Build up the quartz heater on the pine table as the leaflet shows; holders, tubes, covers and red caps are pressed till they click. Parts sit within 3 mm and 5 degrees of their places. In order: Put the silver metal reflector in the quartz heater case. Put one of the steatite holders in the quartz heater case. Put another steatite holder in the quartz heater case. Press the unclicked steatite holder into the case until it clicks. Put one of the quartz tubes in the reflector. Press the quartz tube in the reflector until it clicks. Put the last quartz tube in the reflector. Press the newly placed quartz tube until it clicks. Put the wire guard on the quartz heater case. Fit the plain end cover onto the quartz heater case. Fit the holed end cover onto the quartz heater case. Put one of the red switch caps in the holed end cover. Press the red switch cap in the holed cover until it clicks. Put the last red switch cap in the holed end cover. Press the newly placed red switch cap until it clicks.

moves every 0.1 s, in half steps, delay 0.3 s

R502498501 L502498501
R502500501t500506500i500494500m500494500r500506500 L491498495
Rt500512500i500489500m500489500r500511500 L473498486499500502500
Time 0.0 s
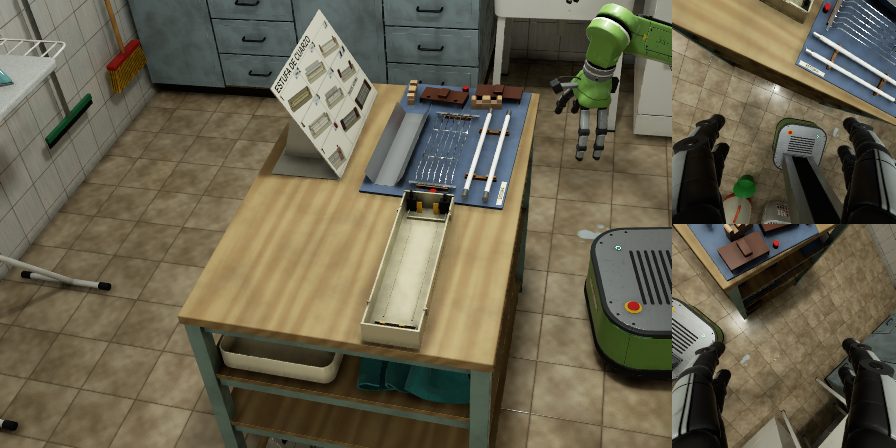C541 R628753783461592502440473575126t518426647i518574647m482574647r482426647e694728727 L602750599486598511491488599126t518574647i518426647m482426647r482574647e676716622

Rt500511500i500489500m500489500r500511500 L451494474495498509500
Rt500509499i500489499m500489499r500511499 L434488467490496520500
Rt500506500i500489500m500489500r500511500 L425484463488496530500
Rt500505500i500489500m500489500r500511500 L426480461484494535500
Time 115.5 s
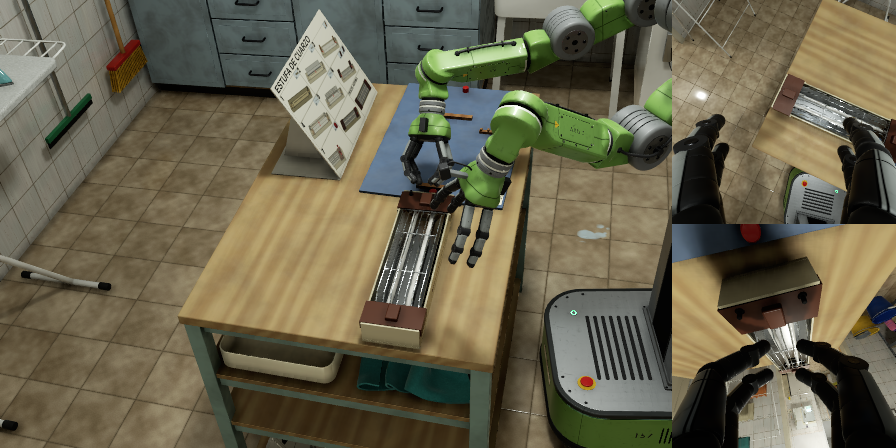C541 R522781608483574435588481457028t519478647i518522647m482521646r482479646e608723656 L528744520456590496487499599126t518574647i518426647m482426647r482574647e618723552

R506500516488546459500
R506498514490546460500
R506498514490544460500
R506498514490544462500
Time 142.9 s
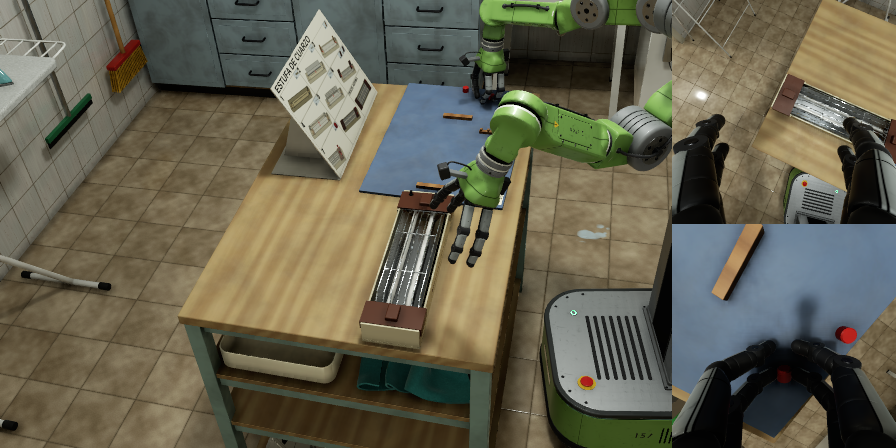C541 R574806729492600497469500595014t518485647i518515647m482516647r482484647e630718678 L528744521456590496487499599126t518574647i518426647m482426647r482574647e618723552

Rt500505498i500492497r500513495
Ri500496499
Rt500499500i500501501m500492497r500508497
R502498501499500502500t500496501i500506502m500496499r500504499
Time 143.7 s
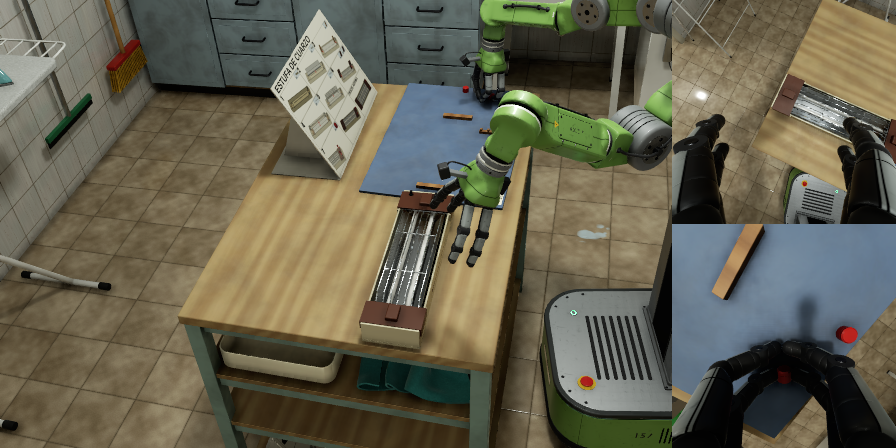C541 R574806729489599496469500595004t518489645i518509644m482515646r482485646e630718678 L528744521456590496487499599126t518574647i518426647m482426647r482574647e618723552

R512492501485500546500
R512494503485500548500t500499500i500501500m500492497r500508497
R509496505485500548500t500496502i500505502m500496499r500504499
R512498503485500548500i500505502
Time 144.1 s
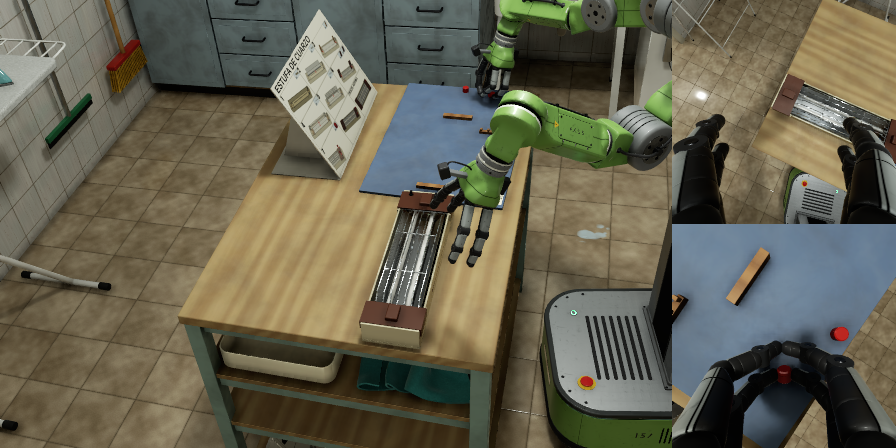C541 R575803729463592488469500595000t518492644i518505643m482514646r482486646e637720675 L528744521456590496487499599126t518574647i518426647m482426647r482574647e618723552

R512498503485500548500t500501500i500500501m500492497r500509497
R512500503485500548500t500505498i500494498m500487495r500513495
R512502503485500548500i500493497
R512504503485500548500
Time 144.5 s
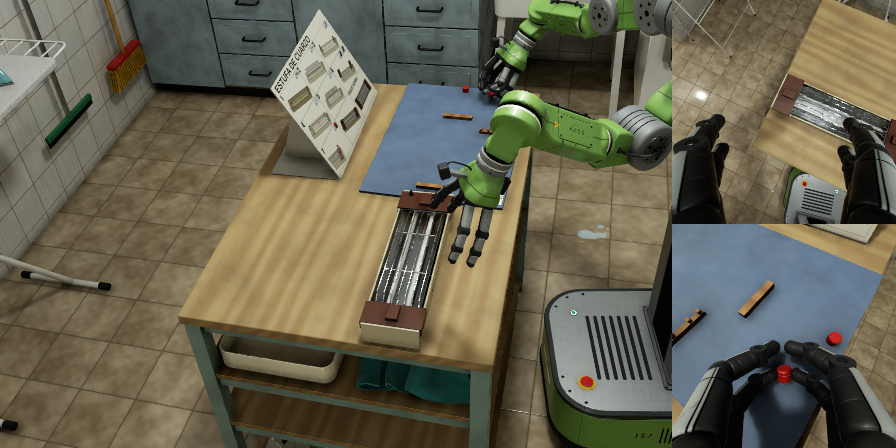C541 R576802729437575479469500595004t518488645i518509644m482515646r482485647e640722677 L528744521456590496487499599126t518574647i518426647m482426647r482574647e618723552

R512504503485500548500t500499500i500501500m500492497r500508497
R512506503485500546500t500496502i500505502m500497499r500504499
R510508503488502536500
R506508502493502525500t500498501i500502501m500494498r500506498
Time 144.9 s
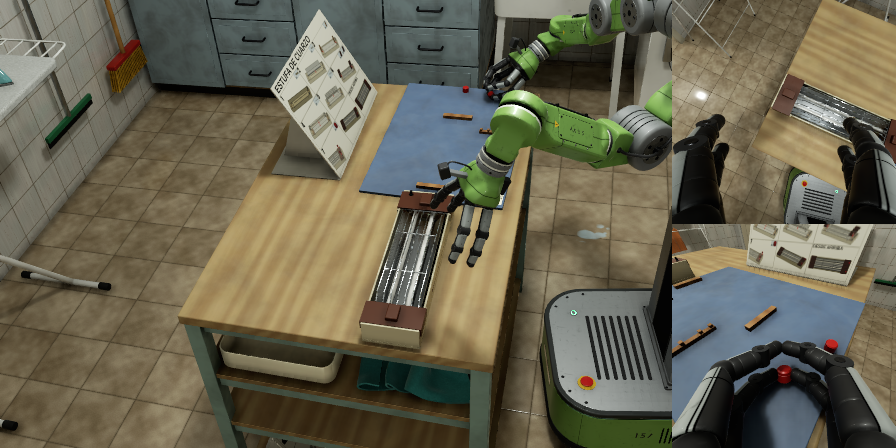C541 R578802730414541471469500595000t518492644i518505643m482514646r482486646e642729688 L528744521456590496487499599126t518574647i518426647m482426647r482574647e618723552

R504504499496500513500t500498500i500503501m500497499r500503498
R503500497498500506500t500494501i500508502m500503500r500497500
Rt500491501i500512502m500506500r500493500
Rt500492501m500507500r500493500
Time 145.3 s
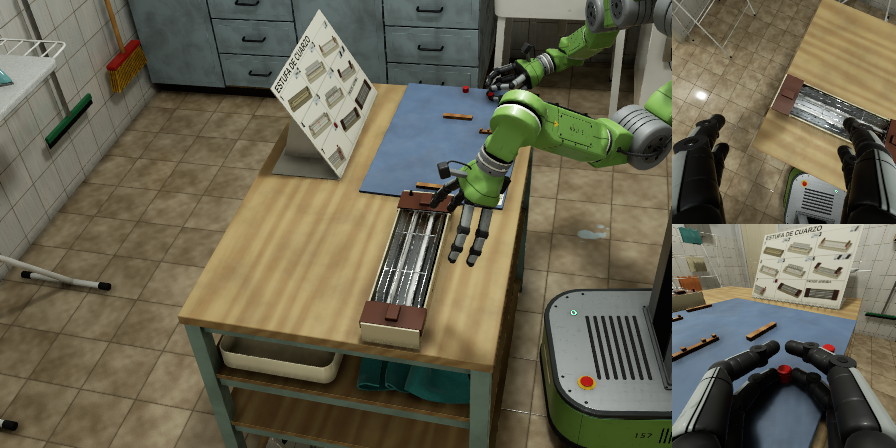C541 R578803731407522470469500595005t518488646i518509645m482515646r482486647e643733696 L528744521456590496487499599126t518574647i518426647m482426647r482574647e618723552

hold
R502498499501500496500i500503500r500498500
R501498498505498483500m500501500
R497496497508498471500
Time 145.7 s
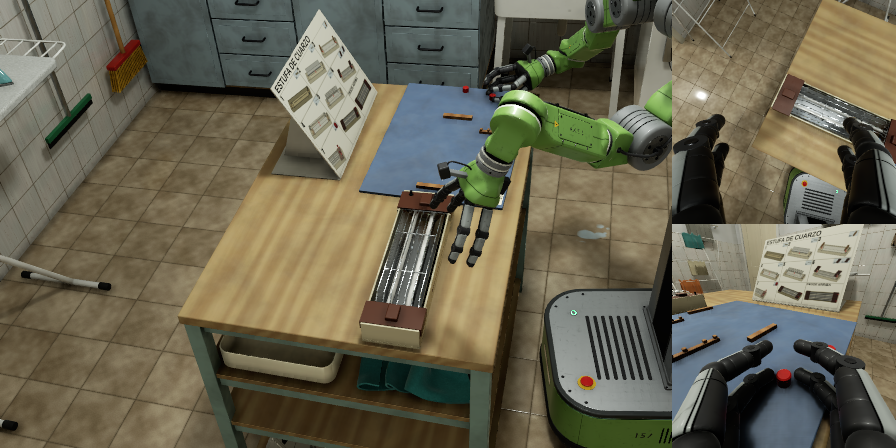C541 R579803730407521470470500595024t518480647i518520647m482520646r482480646e643733698 L528744521456590496487499599126t518574647i518426647m482426647r482574647e618723552

R495492496513500462500
R493492496516500457500
R493492496515500452500
R493494496515500454500
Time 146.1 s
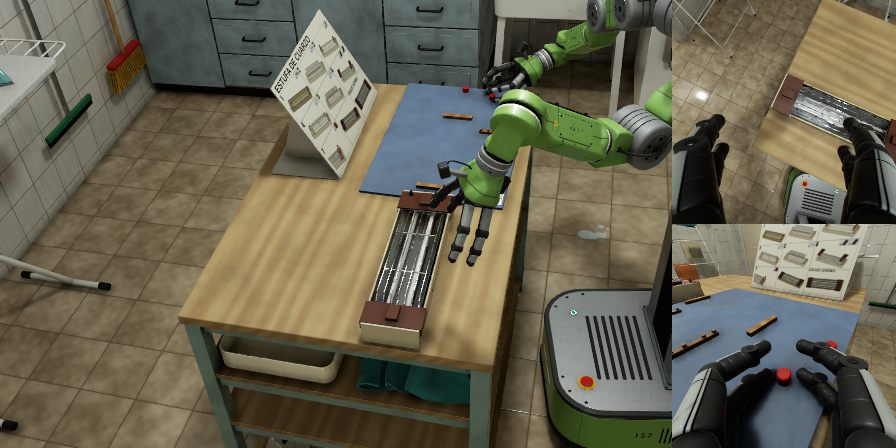C541 R578803730411535471469501595027t518479647i518522647m482522646r482478646e642731693 L528744521456590495487499599126t518574647i518426647m482426647r482574647e618723552

R494494498513500460500
R494496498511500470500
R498498499507500483500
R501500498502500494500
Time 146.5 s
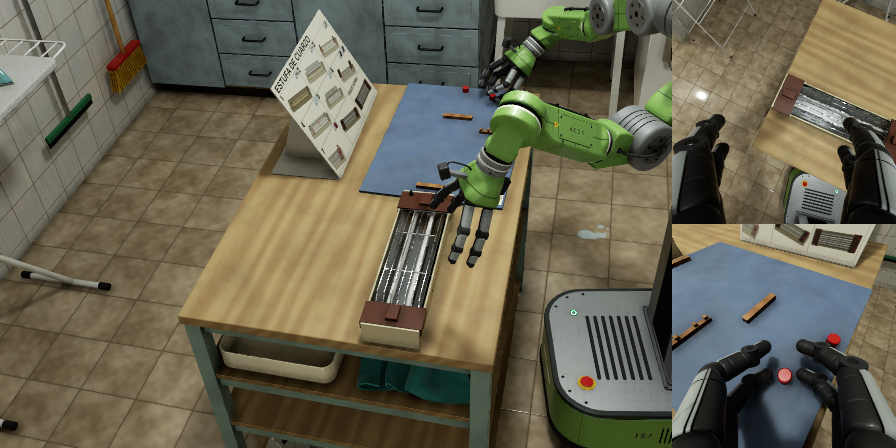C541 R577803730429566476469500595027t518479647i518522647m482522646r482478646e641725681 L528744521456590495487499599126t518574647i518426647m482426647r482574647e618723552

hold
R502498501
Rt500503500i500497500m500498500r500502500
R502502499t500505500i500495500m500492500r500505500
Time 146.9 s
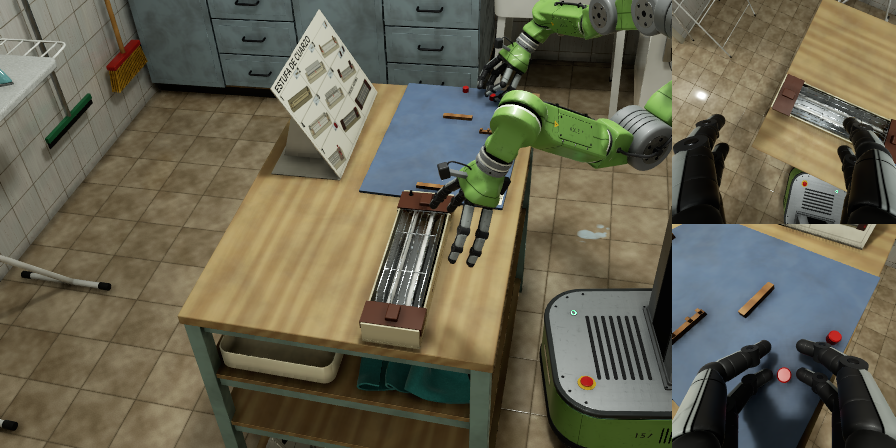C541 R576803730437574479469500595027t518479647i518522647m482522646r482478646e640723678 L528744521456590496487499599126t518574647i518426647m482426647r482574647e618723552

R502504499t500505500i500495500m500491500
Rt500505500i500495500m500496500r500505500
R502500501t500505500i500495500m500496500r500505500
Rt500501500i500498500m500499500r500502500
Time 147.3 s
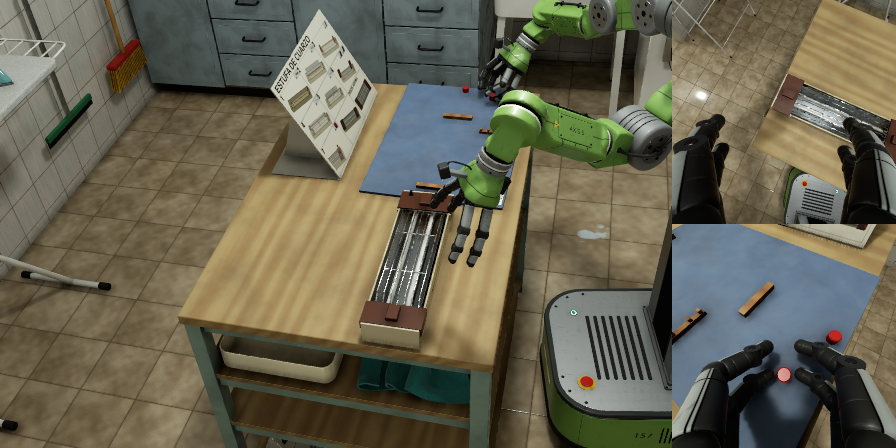C541 R576803730436574479469500595020t518482647i518519647m482518646r482481646e640723678 L528744521456590496487499599126t518574647i518426647m482426647r482574647e618723552

R502500499t500502499i500495498m500494498r500505498
Rt500505497i500492496m500489496r500510496
Rt500507497i500489495m500486495r500513495
R502500501m500487495r500512495
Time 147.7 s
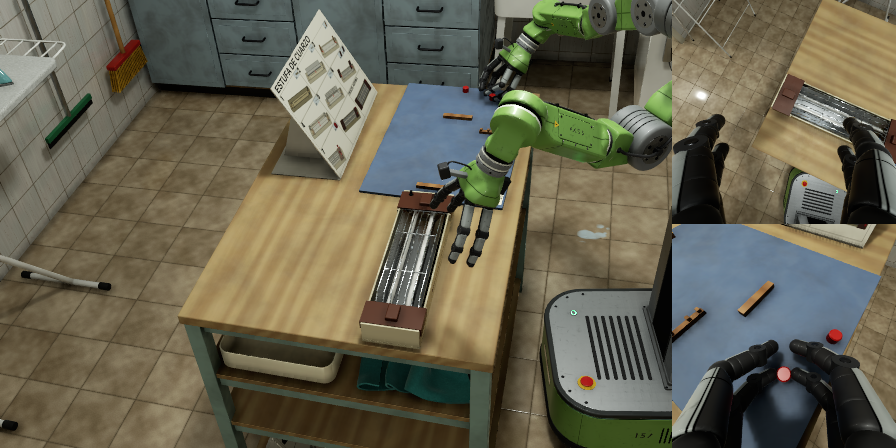C541 R577804730436574479469500595012t518486647i518514647m482515647r482484647e640723678 L528744521456590496487499599126t518574647i518426647m482426647r482574647e618723552

Rt500503499
R502496501e499488502 Le506490502
R501476498t500496502i500506503m500496499r500503499
R495452496
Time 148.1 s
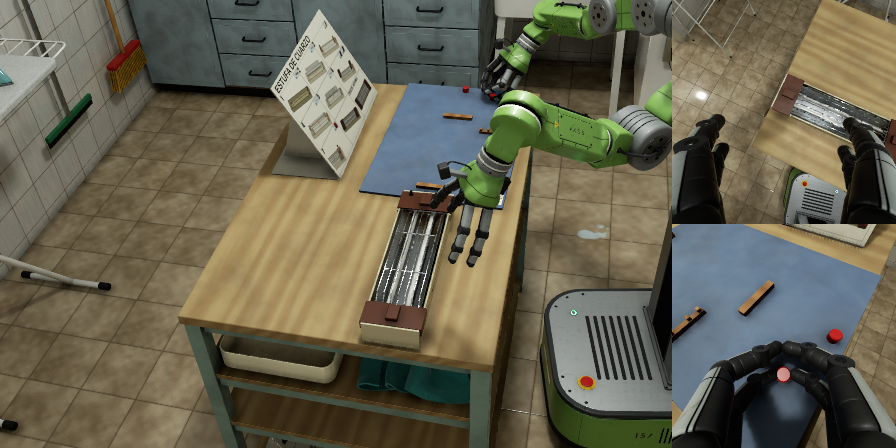C541 R577804730436574479469500595000t518492644i518505643m482514646r482485646e640723678 L528744521456590496487499599126t518574647i518426647m482426647r482574647e618723552

R469440483500498500500t500498501i500503501m500494498r500506498e503494476 Le500500500
R443440467499494502500t500503498i500496498m500489495r500511496
R419460455499492502500t500505497i500493496m500487494r500513495
R406480449499490502500t500504498i500494497m500488495
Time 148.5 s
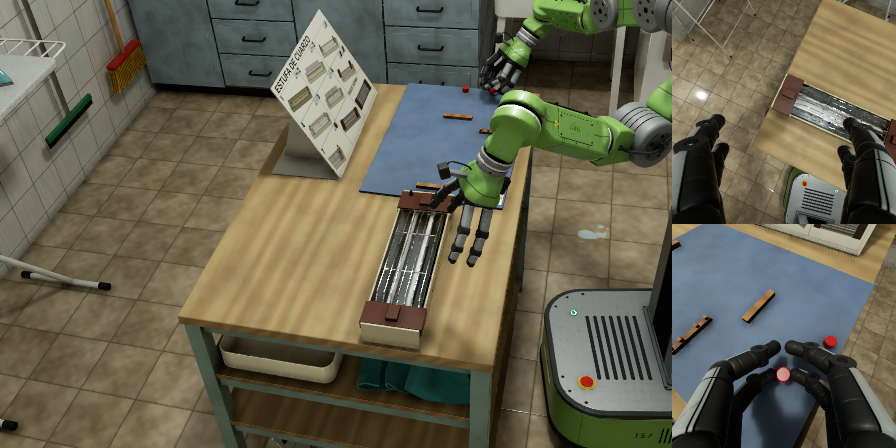C541 R575797729436574479469500595005t518489646i518510645m482514647r482484646e640720677 L528744521456590495487499599126t518574647i518426647m482426647r482574647e618722552

R404492442500490500500
R409494437500490500500t500499501i500502501m500493497r500508497
R415494431499490502500t500496502i500506503m500497499r500504499
R419492426499490502500
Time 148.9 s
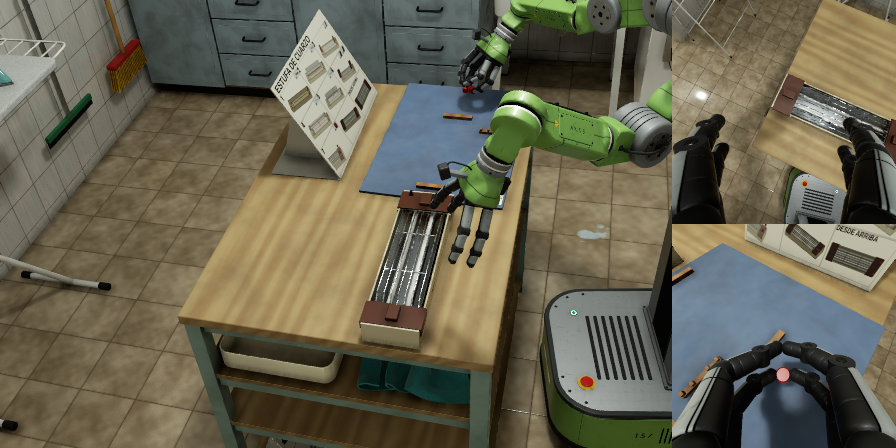C541 R558790719438574476463500593000t518492644i518506642m482513646r482484646e638719674 L528744520456590496487499599126t518574647i518426647m482426647r482574647e618722552

R425492419499490502500t500500499i500499500m500492497r500509497
R429492412499488502500t500505498i500493497m500487495r500513495
R439494406499488502500
R446494404499488502500t500503499
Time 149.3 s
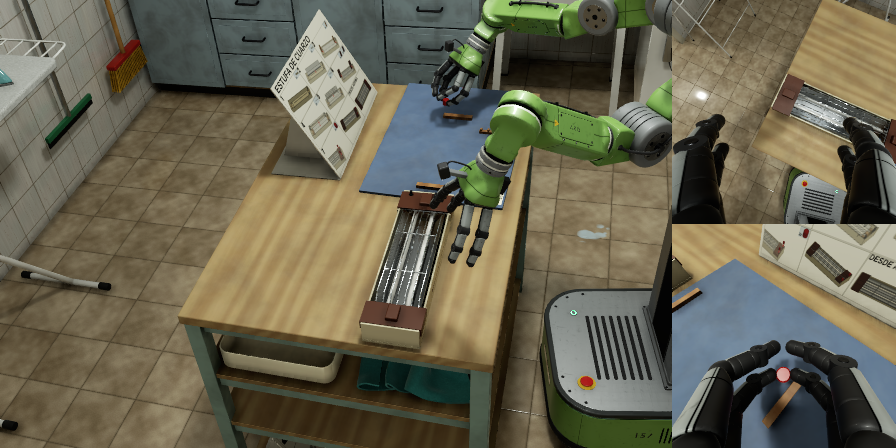C541 R539789704440575471457500590005t518489645i518510645m482514646r482484646e633719673 L528744521456590495487499599126t518574647i518426647m482426647r482574647e618722553

R456494398499488502500
R463492394499488502500t500495502i500506502m500497499r500504499
R474492391499488502500
R483492389498488499500t500497501i500503501m500494498r500506498
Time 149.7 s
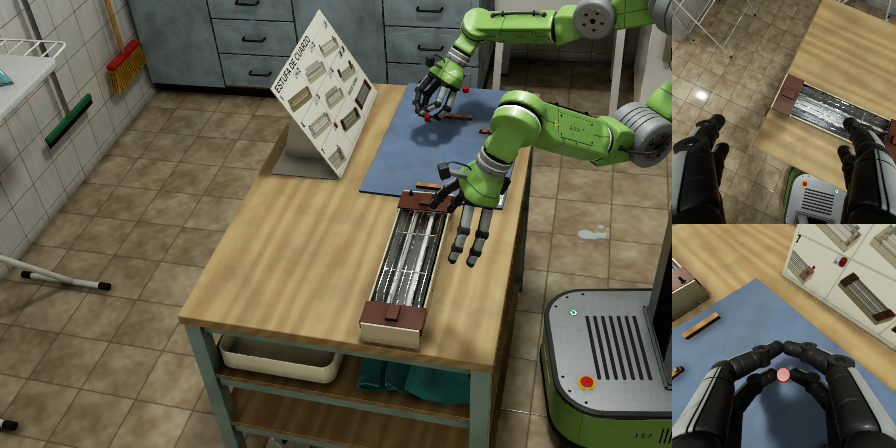C541 R526788684442574466449500586000t518492644i518506643m482513646r482484646e628719671 L528744521456590495487499599126t518574647i518426647m482426647r482574647e618722552

R491492390498488499500t500503498i500495498m500489496r500511496
R500492390499488502500t500506498i500493497m500487495r500513495
R510494389499488502500
R518494389498488499500t500502499r500512495
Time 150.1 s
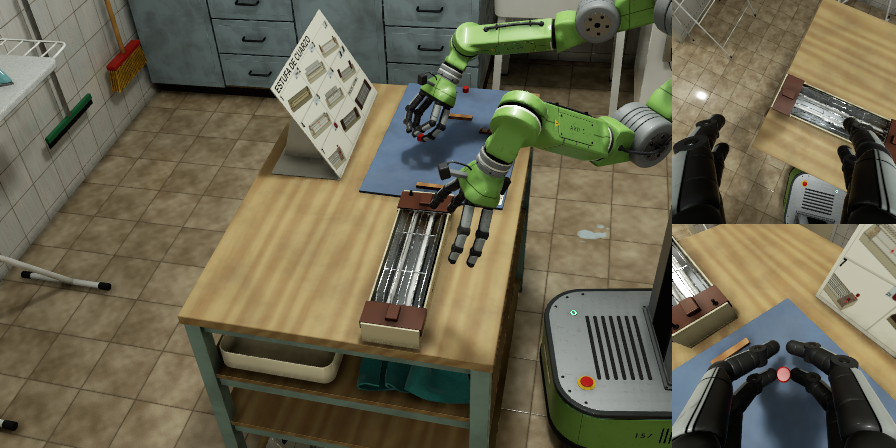C541 R521786660446575461442500581006t518488645i518510644m482514646r482484646e627719666 L528744521456590496487499599126t518574647i518426647m482426647r482574647e618722553

R524494390498490499500t500498500i500501501m500492497r500508497
R529494394498490501500t500495502i500506503m500497499r500503499
R536494394498490501500t500497501i500504501m500494498r500505498
R538496401498490499500t500502499i500498499m500489496r500511496
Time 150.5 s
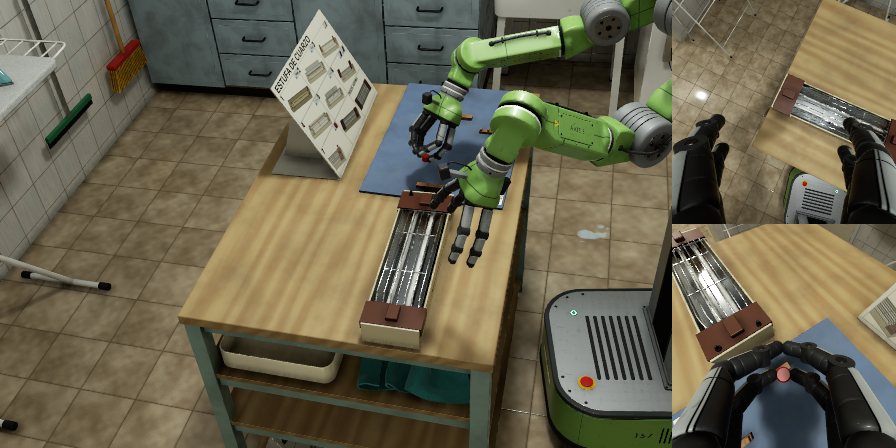C541 R523785636449575457436500576000t518492644i518506643m482513646r482485646e629718661 L528744520456590496487499599126t518574647i518426647m482426647r482574647e618722552

R531508428t500505498i500493497m500488495r500513495
R520520458500496500500m500488495
R509518482
Rt500499500i500502500m500492497r500508497
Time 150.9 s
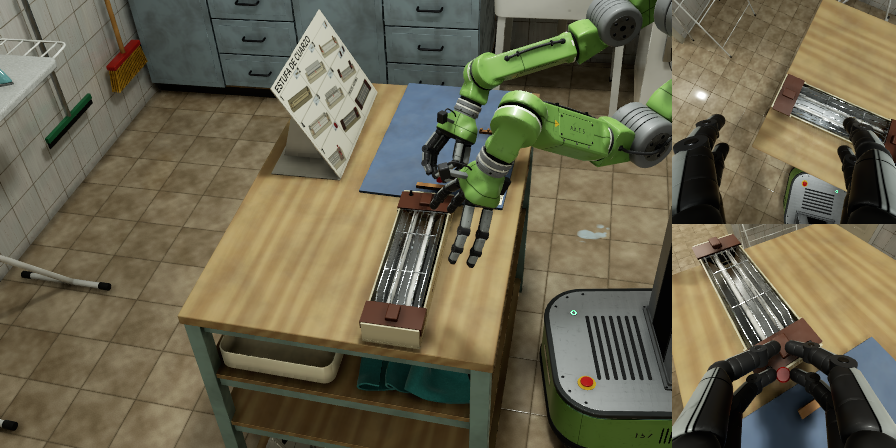C541 R530785613452574454431500572000t518491644i518507643m482513646r482484646e633718657 L528744520456590496487499599126t518574647i518426647m482426647r482574647e618722552

Rt500496502i500506502m500497499r500504499
hold
Rt500500501i500500501m500492497r500509497
Rt500505498i500493498m500487495r500513495
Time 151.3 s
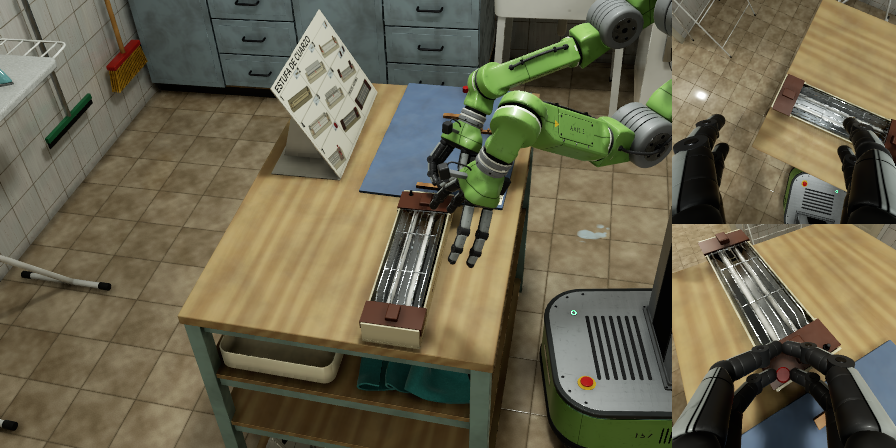C541 R531788610452574453430500571000t518491644i518507643m482514646r482484646e633719657 L528744520456590496487499599126t518574647i518426647m482426647r482574647e618722552

Ri500493497
Rt500503498
R503500503
Rt500495501i500506502m500497499r500504499
